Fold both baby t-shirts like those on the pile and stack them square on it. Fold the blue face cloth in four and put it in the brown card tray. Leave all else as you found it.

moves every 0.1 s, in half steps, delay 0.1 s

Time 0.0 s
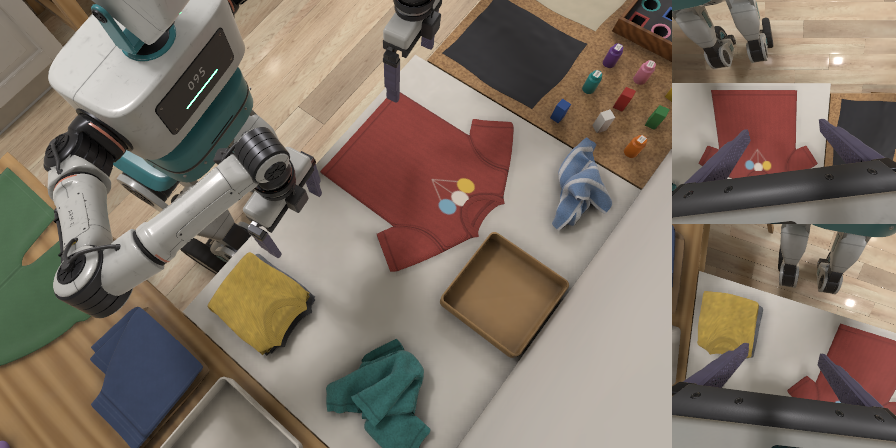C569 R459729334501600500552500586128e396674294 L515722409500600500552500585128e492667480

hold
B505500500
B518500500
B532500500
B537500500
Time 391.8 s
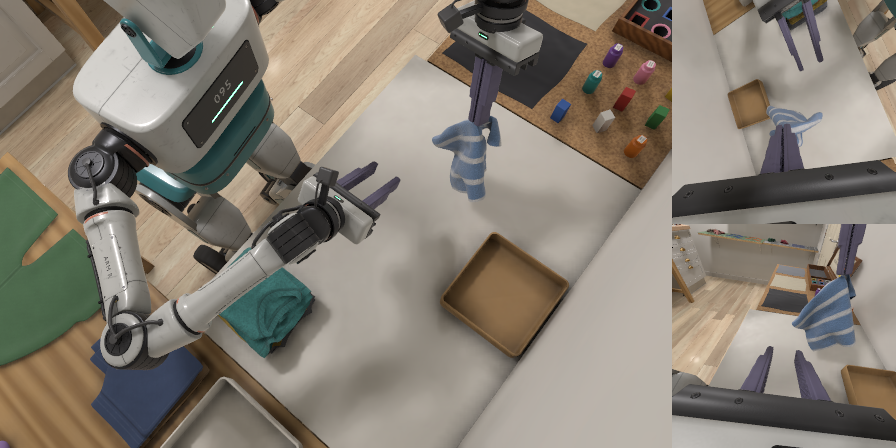C569 R501721354552557564578500437040e402701276 L540695364496594467439524576002e507666442

hold
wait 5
R509506499507502493500 L500488504499500498500
R519512500513504487500 L500476507497500495500e493484511
R522512498517504485500 L500472507497500495500
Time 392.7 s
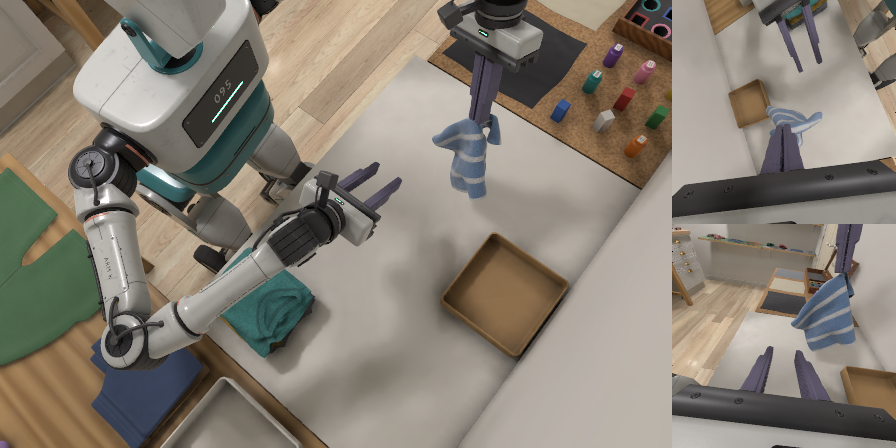C569 R502722354553555564577500436040e401703276 L540694364496594466439525575002e506666442

R523512500517504485500 L501472509497500495500
R524514497518506484500 L503474508497500495500
R522514498518506484500 L501474509497500495500
R522514501517504485500 L500472507497500495500
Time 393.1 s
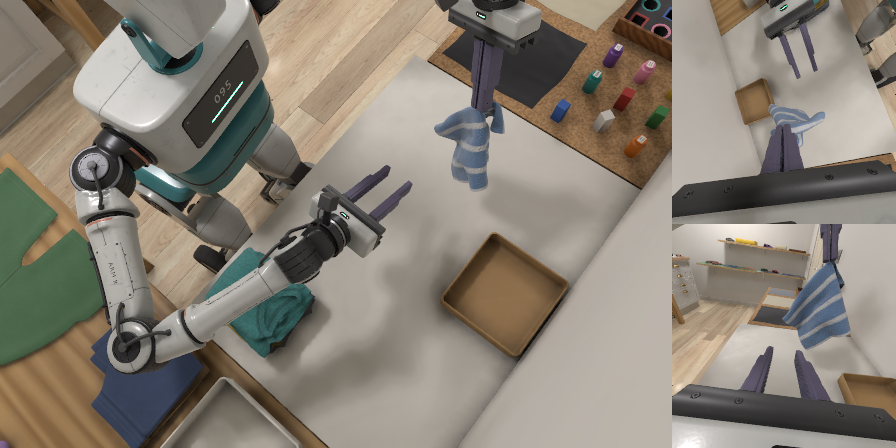C569 R507724353561540569575500434040e399712276 L540688366500593464440529575002e505663445

R522514501517504485500 L500472507497500495500
R522512498517504485500 L500474507497500495500
R521512499517504485500 L500474507
R514508500511504491500 L501484506499500498500
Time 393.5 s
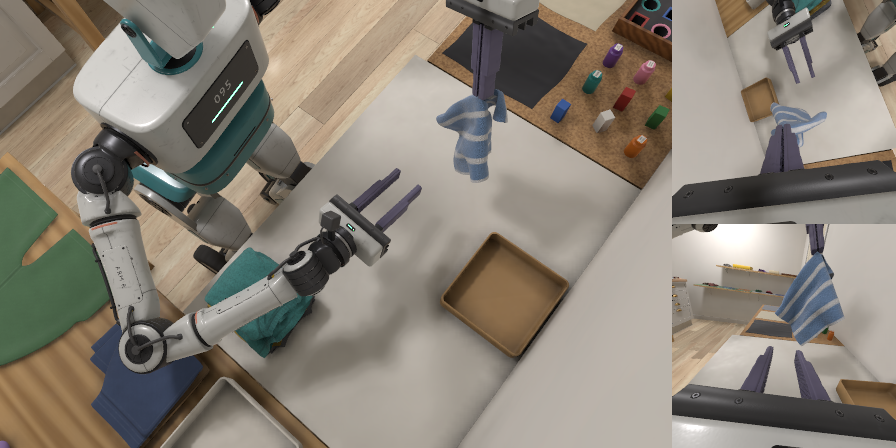C569 R512728353567521571573500431040e398724278 L540681368504592461441534574002e504660447

hold
L500500500
hold
hold
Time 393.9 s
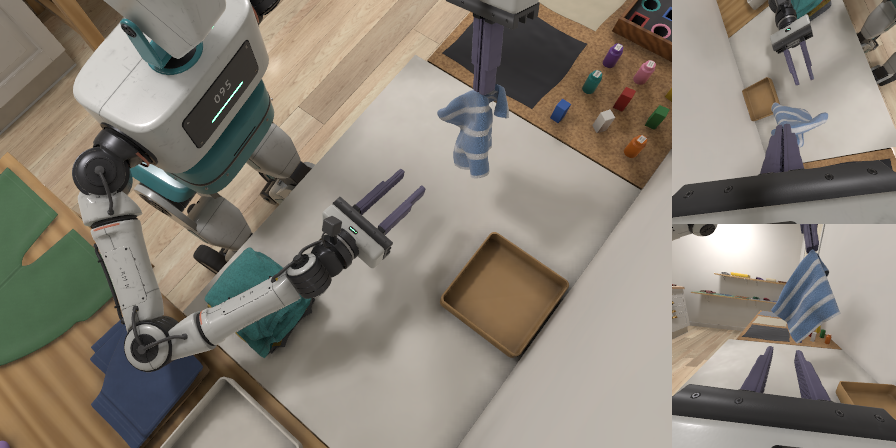C569 R514728353569517571572500430040e398728280 L540680368505592461441534573002e503659447

hold
hold
hold
hold
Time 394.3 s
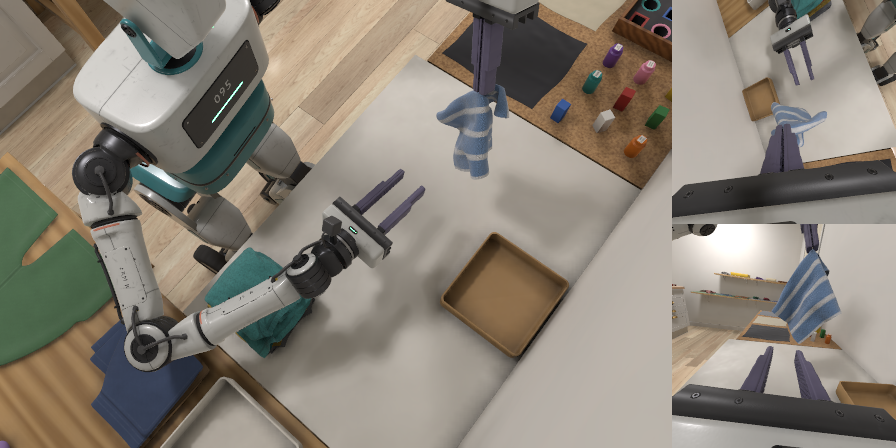C569 R514728353569517571572500430040e398728279 L540680368505592461441534573002e503659447

hold
hold
hold
hold
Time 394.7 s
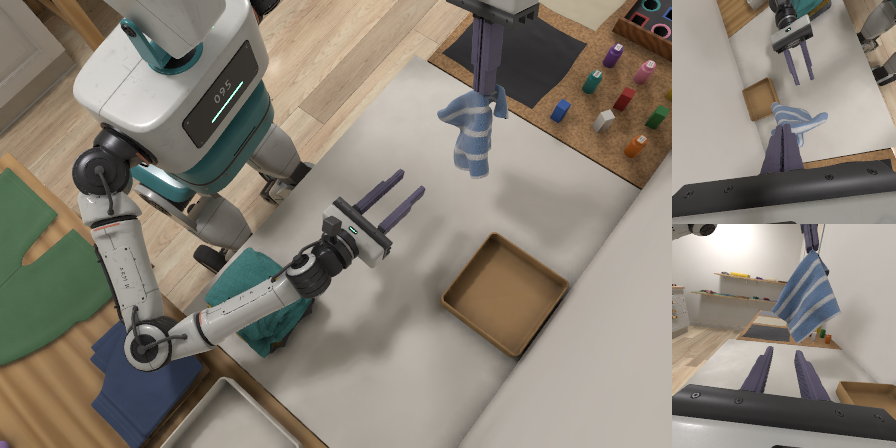C569 R514728353569517571572500430040e398728279 L540680368505592461441534573002e503659447

hold
hold
hold
hold
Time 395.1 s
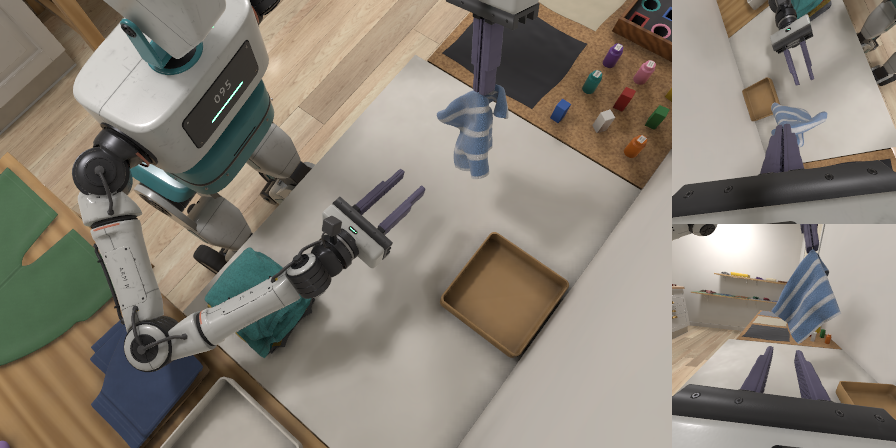C569 R514728353569517570572500430040e398728279 L540680368505592461441534573002e503659447

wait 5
Re500488496
Re499472491
Re499458487
Re502452487
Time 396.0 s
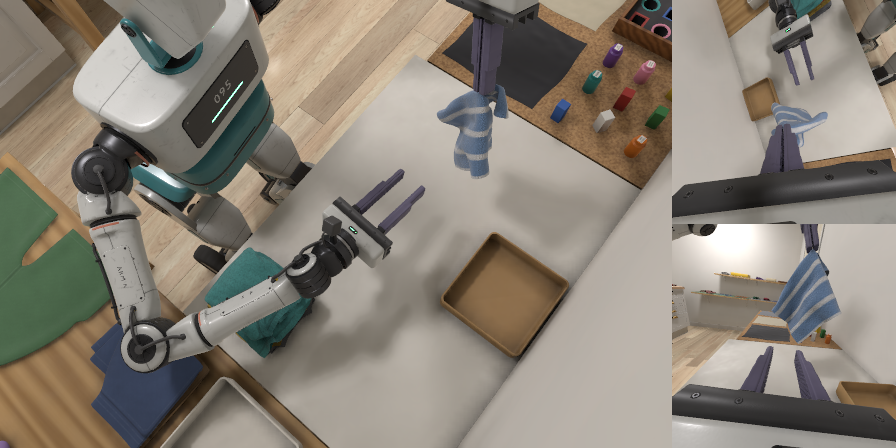C569 R514728353569517571572500430040e398725279 L540679368505592461441534573002e503659447

Re501456490
Re503460493
Re504464495
Re504462495
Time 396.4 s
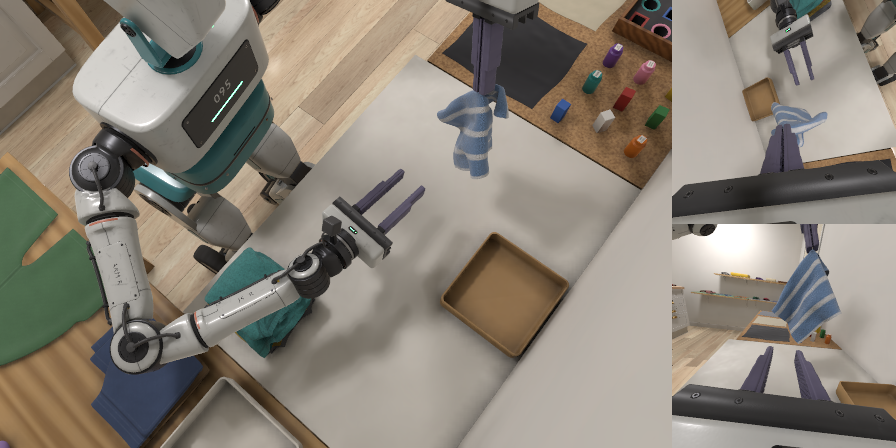C569 R514728353569517570571500430040e398716276 L540679368505592461441534573002e503659447

Re505462497
Re503466498
Re504474500
hold
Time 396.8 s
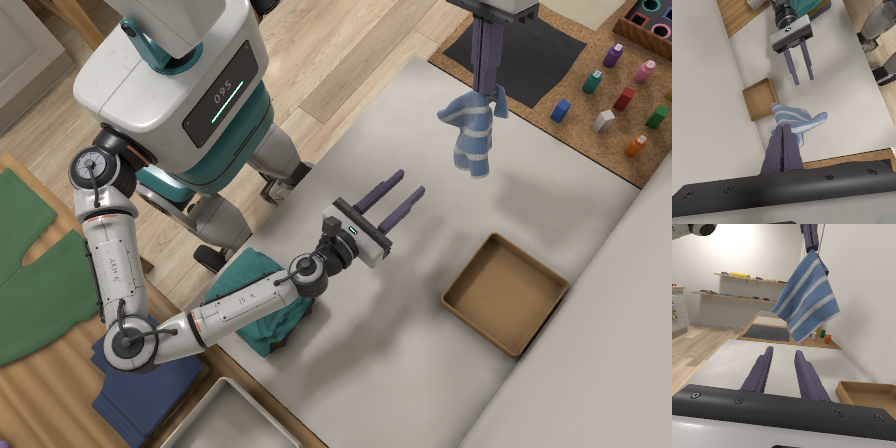C569 R514728353569517570571500430040e399708276 L540679368505592461441534573002e503659447

hold
hold
R524500497498492501505
R547502492498486501510
